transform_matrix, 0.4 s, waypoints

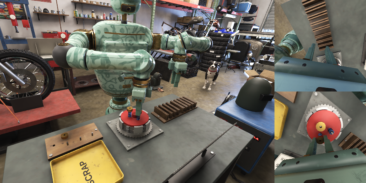R 509 -75 976, -1 1 -100, -84 55 1, 24. L 416 171 1041, -1 1 -100, 95 -31 -1, 34. Base. Camera 951 -299 1304, -81 39 -43, 40 91 6
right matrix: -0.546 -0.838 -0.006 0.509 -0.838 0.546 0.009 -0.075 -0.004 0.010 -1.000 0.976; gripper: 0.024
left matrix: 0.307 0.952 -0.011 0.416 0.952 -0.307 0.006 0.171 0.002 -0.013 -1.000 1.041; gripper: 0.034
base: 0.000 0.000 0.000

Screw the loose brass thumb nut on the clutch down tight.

right matrix: -0.383 -0.924 -0.010 0.510 -0.924 0.383 0.015 -0.074 -0.011 0.015 -1.000 0.976; gripper: 0.039
left matrix: 0.307 0.952 -0.012 0.416 0.952 -0.307 0.006 0.171 0.002 -0.013 -1.000 1.041
